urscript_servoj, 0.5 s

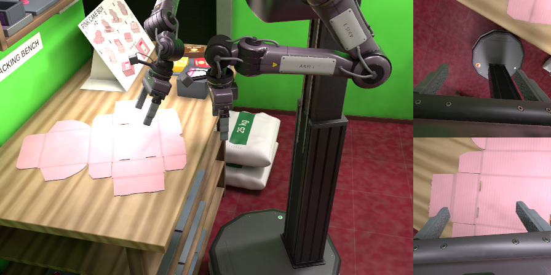R joints 55 27 -93 99 -43 -52 128, 453 8 976, 45 17 -88, 17 -98 -10, 110. L joints -39 6 -9 138 -7 -98 18, 251 178 1024, 0 0 -100, 0 -100 0, 110. Torso joints 945. Base. Camera 434 1208 1710, -11 -81 -57, -99 15 -2
servoj([0.9564, 0.4671, -1.6187, 1.7267, -0.7576, -0.9030, 2.2307]) # right
rq_move(0) # right
servoj([-0.6789, 0.1058, -0.1587, 2.4028, -0.1199, -1.7170, 0.3075]) # left
rq_move(0) # left
set_torso([0.945])
set_base([0.000, 0.000, 0.0000])

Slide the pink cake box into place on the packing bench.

servoj([1.1360, 0.5513, -1.8709, 1.7230, -0.8402, -0.7443, 2.5203]) # right
servoj([-0.6791, 0.1050, -0.1584, 2.4049, -0.1198, -1.7190, 0.3068]) # left
